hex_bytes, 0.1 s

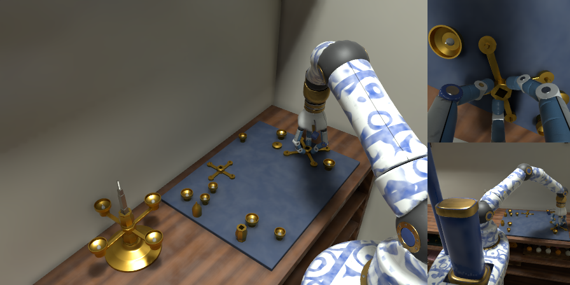R 280 765 984, 1 100 1, -79 0 61, 23, tips 0 -16 146, 19 10 147, -19 10 147. Base. Camera 802, -2 60 80, 100 3 0

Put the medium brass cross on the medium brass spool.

89383373A800800800F0F800800800800800800800800800800800800
